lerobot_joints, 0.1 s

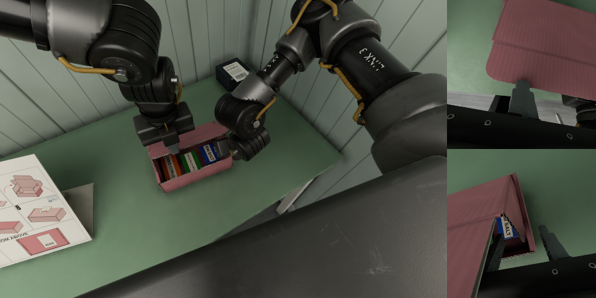R joints 91 17 -126 128 -70 -52 21, 462 -163 110, 53 5 -84, 3 -100 -4, 58. L joints 114 -3 -111 110 -61 15 26, 417 -7 246, 0 0 -100, 6 -100 0, 0. Torso joints 784. Base. Head -20 58. Camera 115 -24 685, 50 -18 -85, -35 -94 0
{"right_j1.pos": 90.7, "right_j2.pos": 16.7, "right_j3.pos": -125.8, "right_j4.pos": 128.4, "right_j5.pos": -69.5, "right_j6.pos": -52.3, "right_j7.pos": 20.8, "right_grip.pos": 53, "left_j1.pos": 113.6, "left_j2.pos": -3.1, "left_j3.pos": -111.2, "left_j4.pos": 109.6, "left_j5.pos": -61.5, "left_j6.pos": 14.9, "left_j7.pos": 25.7, "left_grip.pos": 0, "t1.pos": 784.0, "forward.pos": 0.0, "left.pos": 0.0, "turn_left.pos": 0.0, "pan.pos": -20.3, "tilt.pos": 57.9}

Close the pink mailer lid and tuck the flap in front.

{"right_j1.pos": 90.9, "right_j2.pos": 16.4, "right_j3.pos": -125.9, "right_j4.pos": 129.0, "right_j5.pos": -70.1, "right_j6.pos": -52.3, "right_j7.pos": 21.9, "right_grip.pos": 57, "left_j1.pos": 113.5, "left_j2.pos": -3.1, "left_j3.pos": -111.2, "left_j4.pos": 109.6, "left_j5.pos": -61.5, "left_j6.pos": 14.8, "left_j7.pos": 25.7, "left_grip.pos": 0, "t1.pos": 784.1, "forward.pos": 0.0, "left.pos": 0.0, "turn_left.pos": 0.0, "pan.pos": -20.2, "tilt.pos": 57.9}
